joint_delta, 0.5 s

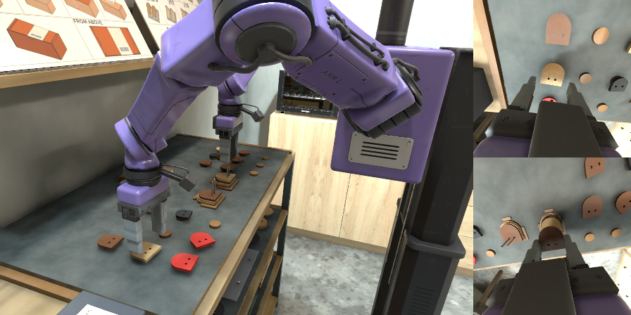R joints 121 17 53 110 -48 -67 94, 419 -36 108, 0 0 -100, 0 -100 0, 47. L joints 138 53 16 112 -57 -61 47, 448 343 61, 0 0 -100, -8 -100 0, 64. Torso joints 739. Base. Camera 120 809 443, 29 -89 -36, -95 -32 4

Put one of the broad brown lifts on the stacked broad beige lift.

R463476474489451543507497 L467497507486488525485500 B500500500
